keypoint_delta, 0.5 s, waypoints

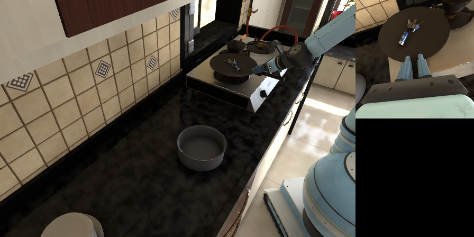R 386 598 1066, -56 61 56, 70 -1 71, 20. Camera 825, 0 65 76, 100 0 0

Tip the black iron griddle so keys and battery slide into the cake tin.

R499501472508493514480494486
